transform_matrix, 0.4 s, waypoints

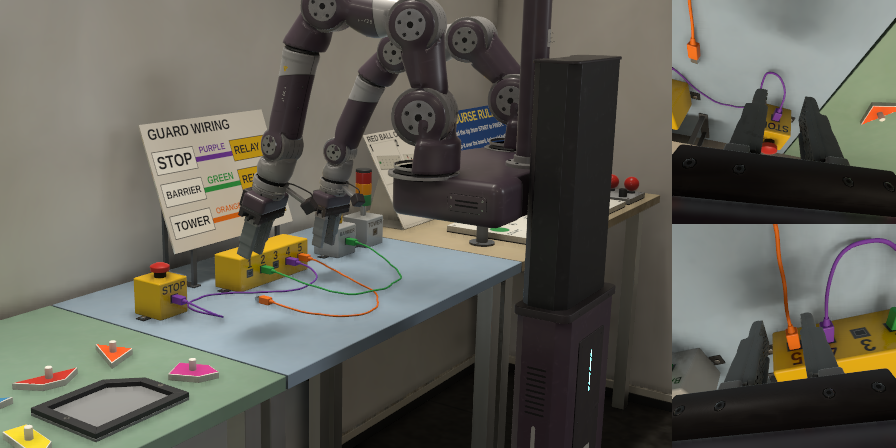R 507 -106 90, 18 4 -98, 2 100 4, 34. L 392 288 169, 32 5 -95, -15 99 1, 34. Base. Camera -800 1647 640, 57 -79 -23, -81 -59 1
right matrix: -0.983 0.019 0.182 0.507 0.026 0.999 0.038 -0.106 -0.181 0.043 -0.983 0.090; gripper: 0.034
left matrix: -0.937 -0.149 0.317 0.392 -0.139 0.989 0.055 0.288 -0.321 0.007 -0.947 0.169; gripper: 0.034
base: 0.000 0.000 0.000

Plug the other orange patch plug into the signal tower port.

right matrix: -0.966 0.019 0.259 0.488 0.024 1.000 0.017 0.040 -0.259 0.023 -0.966 0.084
left matrix: -0.937 -0.149 0.317 0.392 -0.139 0.989 0.054 0.288 -0.321 0.007 -0.947 0.169
